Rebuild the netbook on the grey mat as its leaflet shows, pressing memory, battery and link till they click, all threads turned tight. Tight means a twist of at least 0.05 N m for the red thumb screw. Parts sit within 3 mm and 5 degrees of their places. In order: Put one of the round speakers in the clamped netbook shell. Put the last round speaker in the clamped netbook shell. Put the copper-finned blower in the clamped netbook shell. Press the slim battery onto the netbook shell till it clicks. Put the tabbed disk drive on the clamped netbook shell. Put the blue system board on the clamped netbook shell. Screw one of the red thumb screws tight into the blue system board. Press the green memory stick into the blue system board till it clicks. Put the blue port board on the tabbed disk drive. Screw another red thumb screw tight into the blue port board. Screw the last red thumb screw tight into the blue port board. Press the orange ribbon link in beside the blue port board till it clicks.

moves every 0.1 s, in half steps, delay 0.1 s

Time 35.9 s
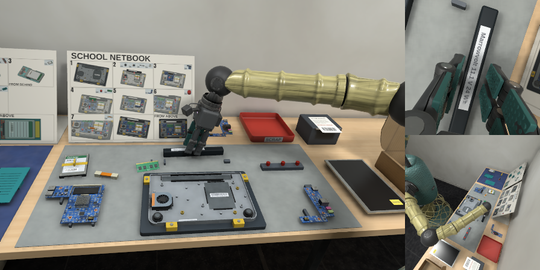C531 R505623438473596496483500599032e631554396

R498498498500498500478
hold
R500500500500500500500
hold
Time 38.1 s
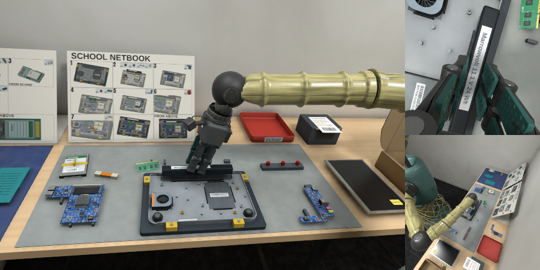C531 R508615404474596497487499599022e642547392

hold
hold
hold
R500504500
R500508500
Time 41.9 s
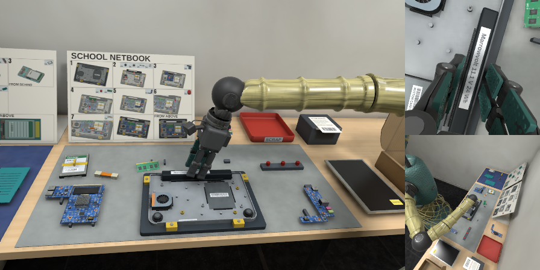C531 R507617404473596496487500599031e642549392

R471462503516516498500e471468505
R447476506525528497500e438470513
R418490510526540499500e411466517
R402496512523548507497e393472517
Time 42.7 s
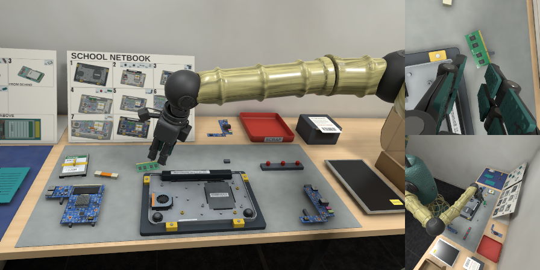C531 R479609408476593528536482592028e612540397

R384500510485548522500e403522500
R384500510485548522500e400526496
R386500510485546520500e400528492
R386500510484546518500e399522486
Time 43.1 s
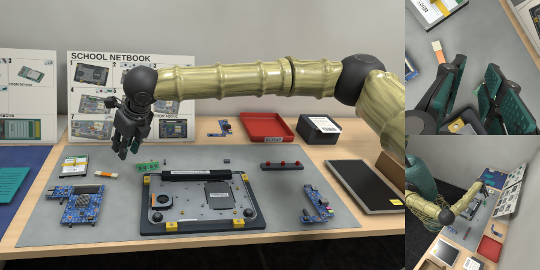C531 R454609411472592528568498574028e590545398

R386500510484548516500e390522480
R390502511487550508500e379518471
R404508510493546495500e368504460
R423514507500540484500e367498449
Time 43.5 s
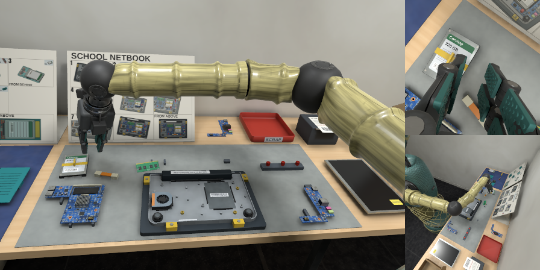C531 R430609414473592528589513545028e566549394

R449514504504528482500e395492455
R474518501506516485500
R492514503505508491500
R498510500504502497500
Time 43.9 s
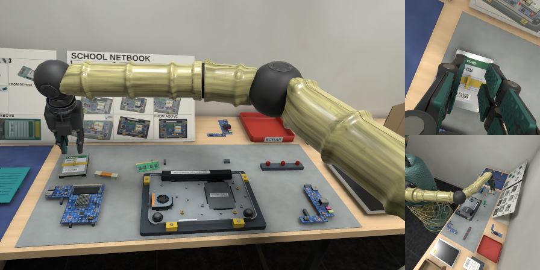C531 R418612415491594532597501524028e543548385

R500506500
R500502500
hold
hold
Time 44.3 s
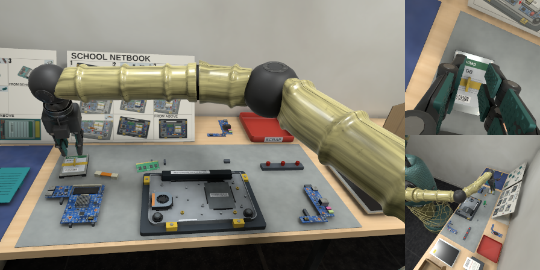C531 R418614415493594534597499524028e541548384

R502512498
R502526498500500500487
R500534500
R500534500e500520500
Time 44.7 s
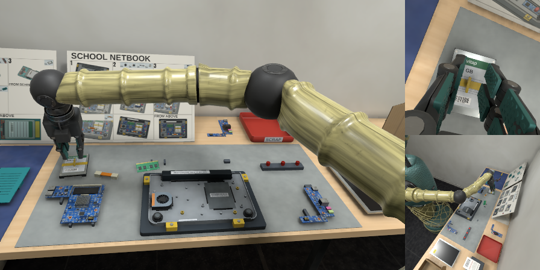C531 R418618415493594534597499524023e541549384

R500524498e502518500
R500514498e502510500
Re502502500
hold
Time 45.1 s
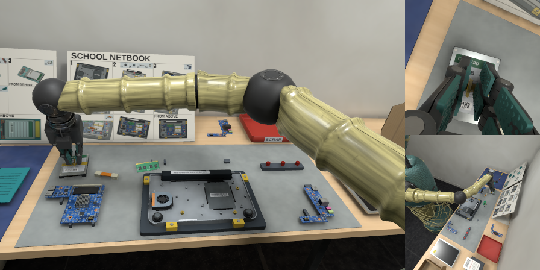C531 R418622415493594534597499524015e541552384

hold
R500500500500500500485
R500500500
hold
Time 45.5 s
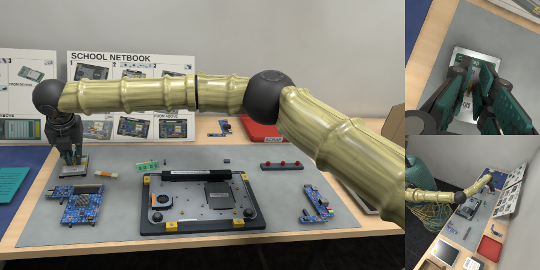C531 R418622415493594534597499524005e541553384

hold
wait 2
R500488500
R502472500
R504446499e508476503
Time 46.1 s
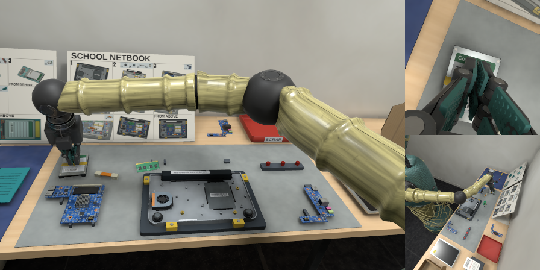C531 R418622415493594534597499524004e541552384

R508430497500500502500e517468506
R523432493497500508500e542466517
R544446489496498514500e573474531
R566466488494498519500e607490543
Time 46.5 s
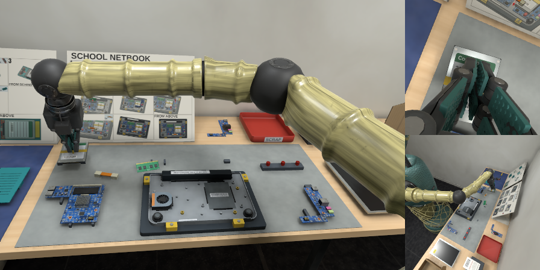C531 R421609414490594533597502524004e546546386

R583484482491498523500e625508548
R591498479491498521500e630516542
R593500479494500517500e625512532
R593500479495500509500e610506522
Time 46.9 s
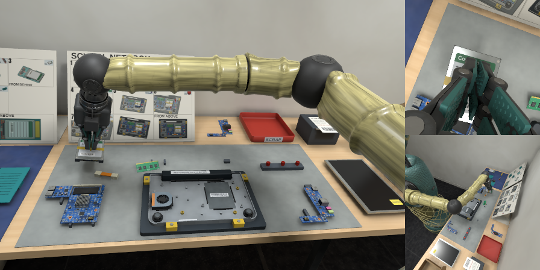C531 R437605410475592530595518525004e571546395

R595500479496502501500e595506516
R595500481e585500511
R595502479499504496500e582496506
R595502479499504496500
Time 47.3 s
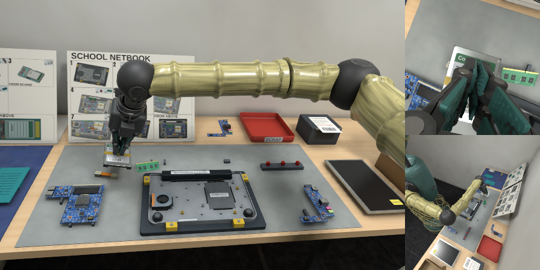C531 R457604406471592528595523523004e593546398

R593502479499502496500
R593500479497502496500e583492496
R591500479497504494500e579502496
R593500479499504494500e582498492
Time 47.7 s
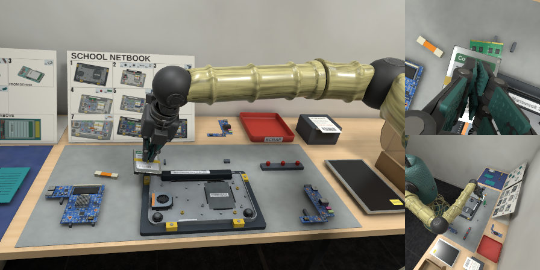C531 R477605401474592528595521521004e612545398

R593502479499504494500e582492488
R595502477499504494500e576496485
R595500479501504490500e572494485
R593502479502504486500e564488484
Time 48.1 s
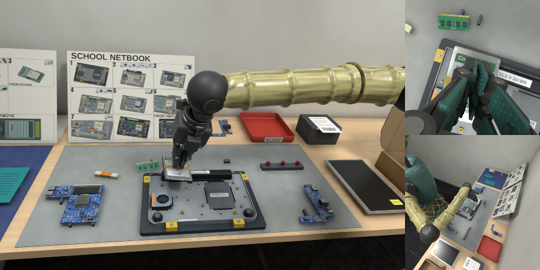C531 R498605396478593528597517518004e629544395

R591508479504506482500e554488485
R581518482504506482500e542492487
R568530486504506482500e531498492
R545538491504504486500e510508497
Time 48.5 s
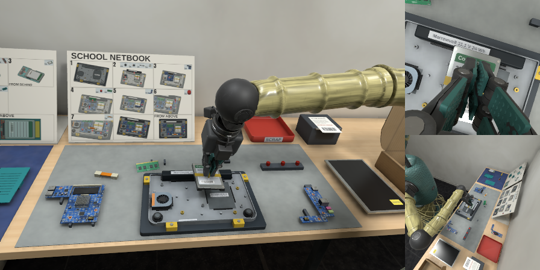C531 R517606391489594532599507515004e642542392

R523540495503502490500
R508532497
R502520498
hold
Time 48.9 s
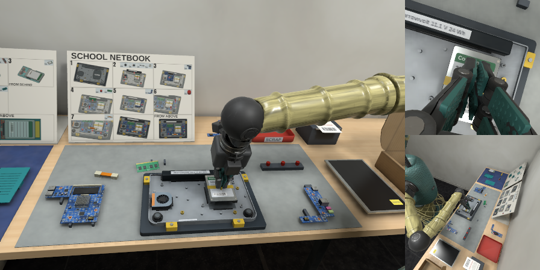C531 R523614390496594534599499514004e643544392

hold
R498500500
hold
hold
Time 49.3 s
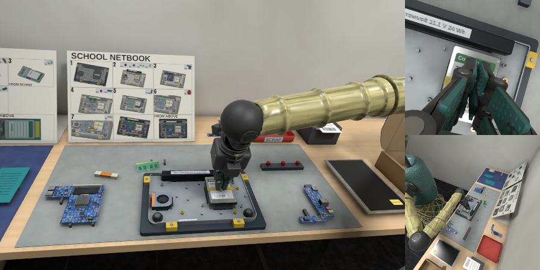C531 R523615390496594534599499514004e643545392

R500502498
R500508498
R498510500
R498510500
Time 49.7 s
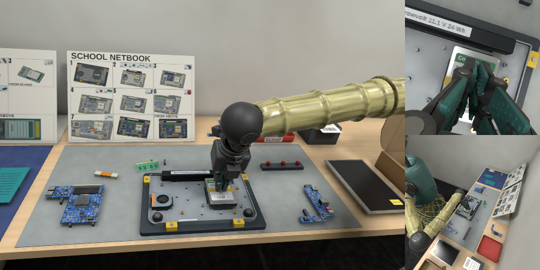C531 R524617390496594534599499514004e643545392

R500508500
R500508500
hold
hold
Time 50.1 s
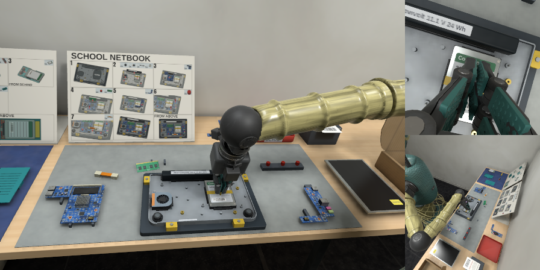C531 R523618390496594534599499514004e643546392

R500500500500500500510
hold
hold
hold
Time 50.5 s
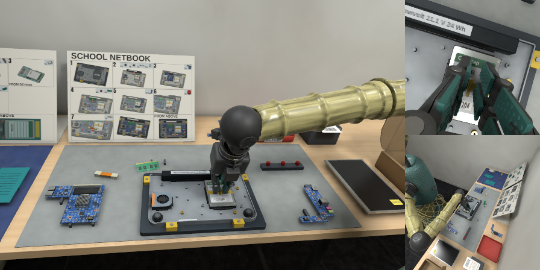C531 R524619390496594534599499514016e643546392

hold
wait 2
R500490500
R498480500e500494498
R494468497e496492500
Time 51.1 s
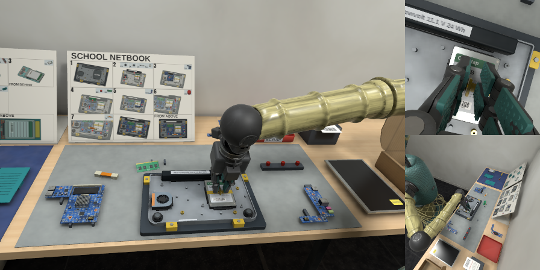C531 R524617390496594534599499514016e643545392

R488460497500500500503
R465462494500500502500
R439478488500500502517e442486515
R409490485499500506500e417496520
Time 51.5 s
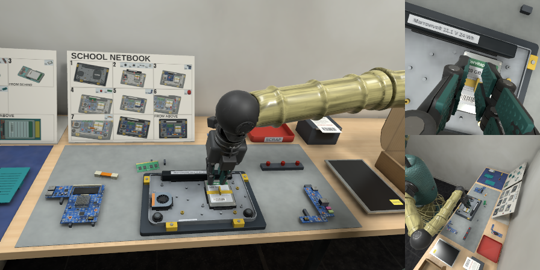C531 R518610389495594533599501514023e640542392

R390496480499498510521e403508522
R382498479499498510500e393508519
R378500479501498510508e391508515
R376502477501498510500e388508508
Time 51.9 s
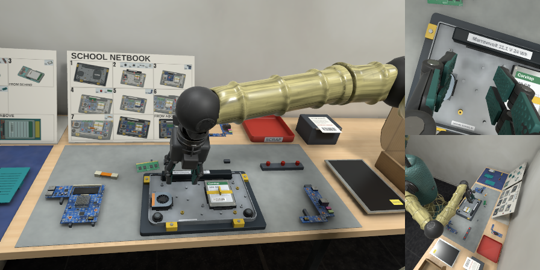C531 R494609386489594533599506514054e619542397

R376498477501498508500e385504502
R378498477499498508500e389510498
R378498477499498508500e390508493
R378502479501500504500e383504486
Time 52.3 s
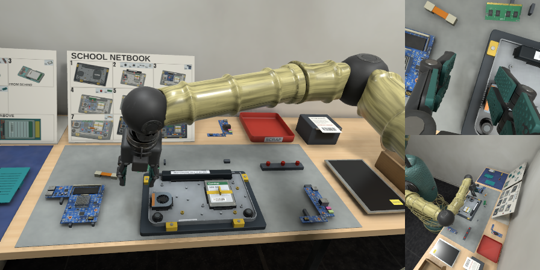C531 R468609382484593532598511515055e594544398

R380504477504500500500e380504479
R392504481505502493500e379496471
R413508485506504485500e385492466
R443512489506504483500
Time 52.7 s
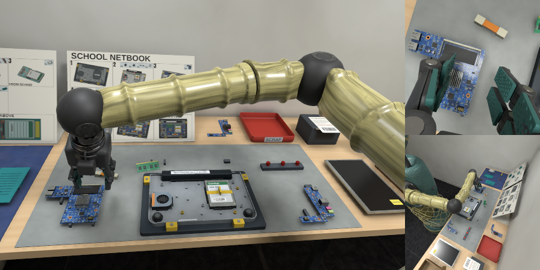C531 R443610378488593534599507514055e568544394

R470514494506502487500
R490512499503500492500
R498508500
hold
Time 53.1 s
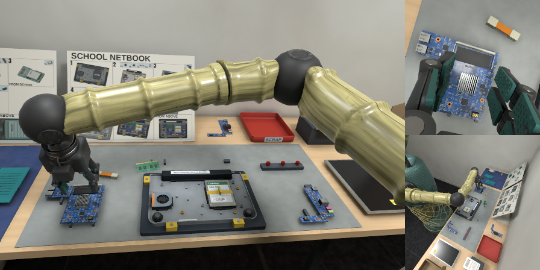C531 R437612377497593537599498513055e553542389

hold
hold
hold
hold
R502514500498500502500
